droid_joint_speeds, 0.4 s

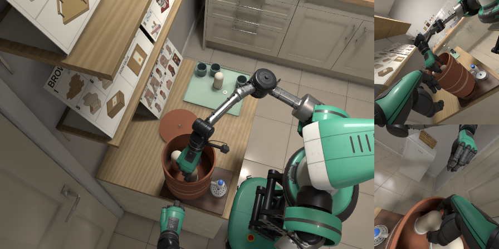R joints 107 17 -87 81 108 -63 -12, 483 105 319, 0 -1 -100, 25 97 -1, 36, tips 15 12 125, 15 82 126, 7 43 73, -10 40 63, -22 40 58. L joints 70 56 -25 81 114 -100 -60, 485 298 389, 19 -25 -95, -4 97 -26, 24, tips 15 -27 124, 23 -67 125, 6 -66 125, -10 -40 66, -22 -40 59. Torso joints 311. Base. Camera 382 484 1556, 13 -42 -90, -96 -29 0

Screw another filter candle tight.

[-0.19, -0.71, 0.31, -1.33, 0.51, -1.19, -2.21, 0.70, 0.000, 0.012, 0.000, 0.000, -0.014, 0.000, 0.000, 0.002, 0.002, 0.000, 0.000, 0.003, 0.000, 0.000, 0.000, -0.03, 0.01, 0.00, 0.02, 0.00, 0.01, -0.01, 0.75, 0.000, 0.000, 0.000, 0.000, 0.000, 0.000, 0.000, 0.000, 0.000, 0.000, 0.000, 0.000, 0.000, 0.000, 0.000, 0.007, 0.000, 0.000, 0.000]
